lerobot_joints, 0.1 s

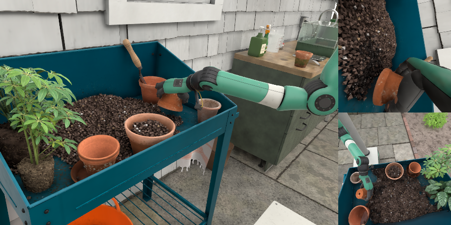R joints -30 8 89 -45 -50 -1, 693 188 855, 47 -55 -69, 83 54 14, 84, tips 22 6 153, 30 113 155, 6 109 154. Camera -1 1002 1300, 59 -68 -44, -72 -68 9
{"j1.pos": -30.3, "j2.pos": 8.3, "j3.pos": 88.6, "j4.pos": -45.0, "j5.pos": -50.4, "j6.pos": -1.1, "grip.pos": 71, "thumb_x.pos": 21.8, "thumb_y.pos": 6.2, "thumb_z.pos": 153.1, "index_x.pos": 30.3, "index_y.pos": 112.6, "index_z.pos": 154.6, "middle_x.pos": 5.9, "middle_y.pos": 108.6, "middle_z.pos": 154.1}

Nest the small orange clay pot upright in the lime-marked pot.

{"j1.pos": -30.2, "j2.pos": 8.1, "j3.pos": 91.8, "j4.pos": -40.6, "j5.pos": -53.6, "j6.pos": 3.4, "grip.pos": 58, "thumb_x.pos": 22.2, "thumb_y.pos": 31.9, "thumb_z.pos": 151.3, "index_x.pos": 29.9, "index_y.pos": 94.9, "index_z.pos": 154.6, "middle_x.pos": 5.9, "middle_y.pos": 99.2, "middle_z.pos": 153.1}
